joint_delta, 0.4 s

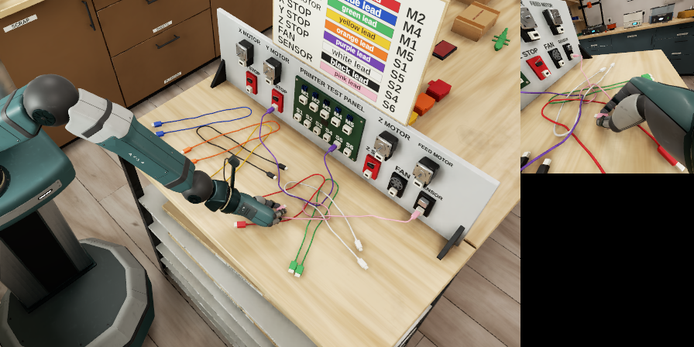R joints -43 50 92 -18 66, 566 523 14, 1 76 -65, 100 -7 -6, 1, tips 14 35 125, 16 56 127, 7 45 63. Torso joints 610. Base. Camera 1023 33 1009, -45 42 -78, 69 73 -1

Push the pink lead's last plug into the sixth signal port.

R498497420682347499t501509498i502490497m500500502 B500500500
